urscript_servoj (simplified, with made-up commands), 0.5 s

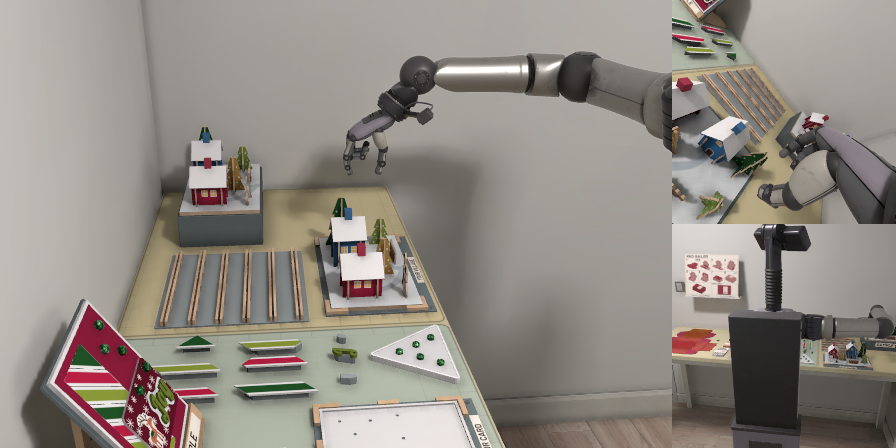R joints 74 87 105 82 -89 -52 -4, 501 -482 168, 0 0 -100, 100 -3 0, 26, tips 12 13 105, 13 66 105, 5 37 63, -8 34 56. Torso joints 785. Base. Camera 721 683 614, -13 -89 -43, -99 14 1
servoj([1.2959, 1.5109, 1.8371, 1.4287, -1.5485, -0.9139, -0.0653])
rq_move(172)
set_thumb([0.012, 0.013, 0.105])
set_index([0.013, 0.066, 0.105])
set_middle([0.005, 0.037, 0.063])
set_ring([-0.008, 0.034, 0.056])
set_torso([0.785])
set_base([0.000, 0.000, 0.0000])

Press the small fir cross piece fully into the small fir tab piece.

servoj([1.3127, 1.5000, 1.8453, 1.4165, -1.5542, -0.9383, -0.0659])
rq_move(171)
set_thumb([0.013, 0.013, 0.105])
